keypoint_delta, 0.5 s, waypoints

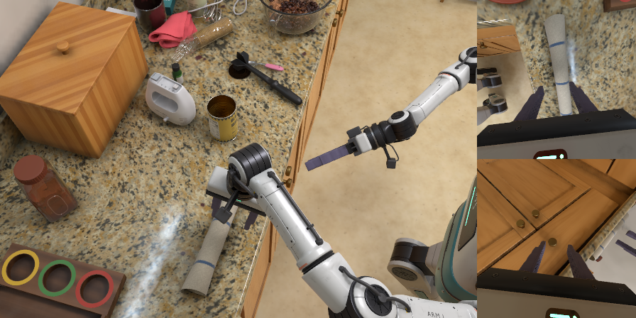R 162 1121 676, -89 41 -19, -23 -78 -58, 56. L -50 961 445, -17 98 6, -93 -18 33, 66. Base. Camera 1946, -3 85 53, 100 4 0

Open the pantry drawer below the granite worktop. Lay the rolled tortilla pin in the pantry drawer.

R485535505486481502494475507 L478504510502500499502499498 B500500500
